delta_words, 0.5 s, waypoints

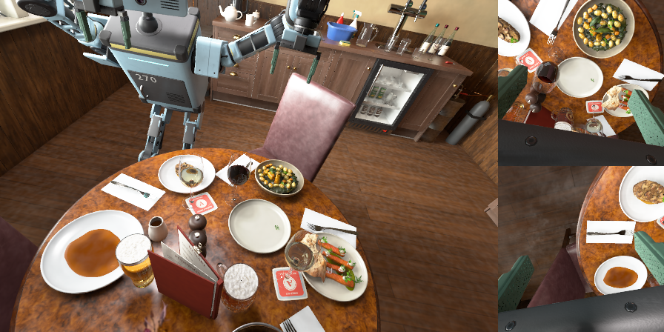R -388 248 774, 0 100 0, 99 0 -13, 110. L 176 265 766, -6 99 -15, 98 3 -22, 110. Camera 705, 10 66 75, 99 -15 0

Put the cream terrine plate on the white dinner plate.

R right 0 L right 87 down 111 away 13 tipnear 4 cw 18 tipleft 2
